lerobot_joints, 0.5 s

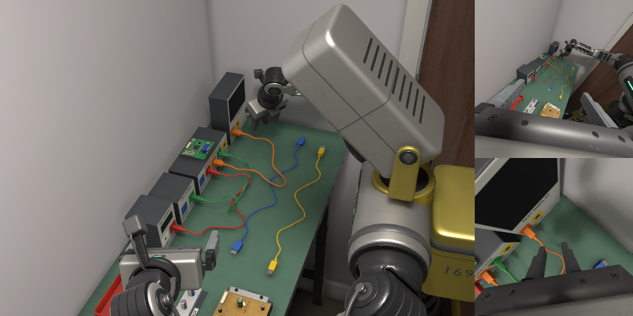R joints 1 69 -1 98 51 -78 50, 421 -538 82, 29 -28 -91, -66 -75 2, 30. L joints 47 56 -6 114 -59 85 -21, 379 185 400, 15 -89 -43, -98 -20 8, 110. Torso joints 467. Base. Camera 102 704 1071, 23 -72 -66, -97 -26 -6
{"right_j1.pos": 1.3, "right_j2.pos": 69.4, "right_j3.pos": -1.3, "right_j4.pos": 97.7, "right_j5.pos": 50.9, "right_j6.pos": -77.9, "right_j7.pos": 50.2, "right_grip.pos": 27, "left_j1.pos": 47.0, "left_j2.pos": 55.5, "left_j3.pos": -5.7, "left_j4.pos": 113.6, "left_j5.pos": -58.5, "left_j6.pos": 85.0, "left_j7.pos": -21.5, "left_grip.pos": 100, "t1.pos": 466.7, "forward.pos": 0.0, "left.pos": 0.0, "turn_left.pos": 0.0}

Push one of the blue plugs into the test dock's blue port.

{"right_j1.pos": -5.4, "right_j2.pos": 69.1, "right_j3.pos": 4.3, "right_j4.pos": 102.7, "right_j5.pos": 46.1, "right_j6.pos": -87.0, "right_j7.pos": 71.9, "right_grip.pos": 30, "left_j1.pos": 47.0, "left_j2.pos": 55.5, "left_j3.pos": -5.7, "left_j4.pos": 113.6, "left_j5.pos": -58.6, "left_j6.pos": 85.0, "left_j7.pos": -21.5, "left_grip.pos": 100, "t1.pos": 466.7, "forward.pos": 0.1, "left.pos": 0.0, "turn_left.pos": 0.0}
